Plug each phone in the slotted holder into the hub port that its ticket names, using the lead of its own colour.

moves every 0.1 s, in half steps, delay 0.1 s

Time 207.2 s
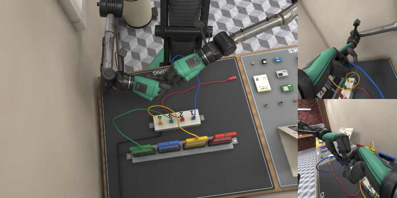C569 R497707339565564540569472433004t518533607i518558608m506545564r490543557l478542551e445689417 L498700341444582489567553552000t515463624i516445626m506456565r491459558l479460553e618669394

Rt500497500i500503500 Li502511496
Rt500494500i499507500m500499502r500499501l500499501 Lt502489497m500499498r499499499l500499499
Ri499507500m500499505r500498504l500498504 Lr500499499
Rt500498500m500500506r500499504l500499503
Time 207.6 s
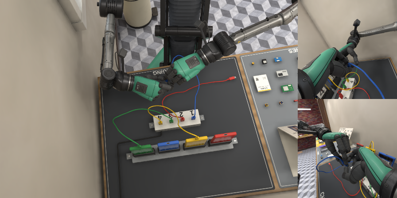C569 R497707339565564540569472433011t518528607i518563608m506545565r490542557l478541552e445689417 L498700341444582489567553552000t515463624i516446626m506455563r490459557l478459551e618669394

Rm500500506l501499506
Rm500499505r500499505
R496496498m500499504r500499505l501499504
R491490495l500500502
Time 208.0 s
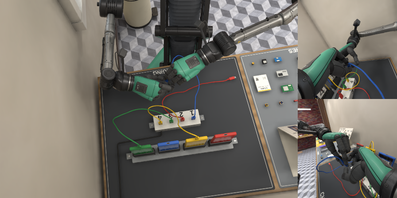C569 R497707339565564540569472433013t518527607i518566608m506544572r490540563l479539558e445689417 L498700341444582489567553552000t515463625i516446626m506455562r490458556l478459551e618669394

R483482488r500500502l500500501
R474478480498502500500m500500501 Lt502490496r500499499
R469474467494506503500 L501500494502496500500
R468474453490510503500 L501500484506492499500
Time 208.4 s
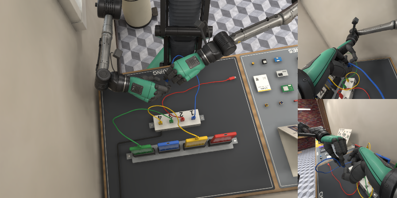C569 R493703336566565539568472432013t518527607i518566608m506543574r490540566l478539559e444688415 L498700340444582489567553552000t515463624i516446626m506455562r490458556l478459551e618669394

R466476437482516506500 L499498472510486501500i502510496
R467482425477520508500 L500498458512480503500
R468486419473524509500 L499500446516474503500
R470486414473524509500 L498498438518470502500
